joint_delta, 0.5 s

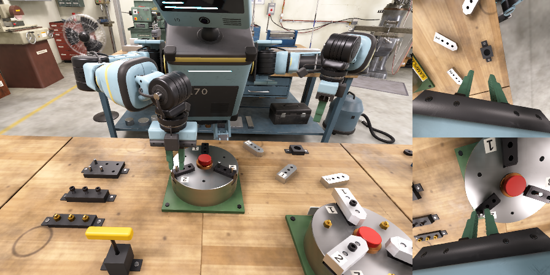R joints 127 23 -92 80 97 -93 61, 574 -112 111, -1 0 -100, 6 100 0, 17. L joints 132 71 -82 120 -76 105 -73, 411 345 171, 0 0 -100, -83 56 0, 34. Torso joints 378. Base. Camera 1016 -58 480, -84 5 -54, 5 100 2

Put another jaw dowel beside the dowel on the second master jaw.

R524622500616514487495507 L503499502500502502501500 T498 B500500500
